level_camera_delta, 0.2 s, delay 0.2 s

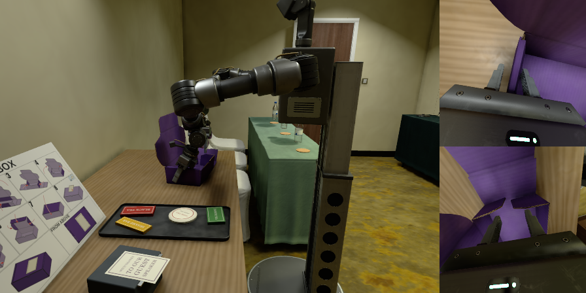R -101 383 1338, -1 100 -7, 98 0 -21, 50. L -185 448 1122, -45 89 4, 21 6 98, 37. Base. Camera 1299, 0 26 97, 100 -1 0

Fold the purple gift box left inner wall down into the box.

R515487546495446519460 L498494508506500504499 B500500500
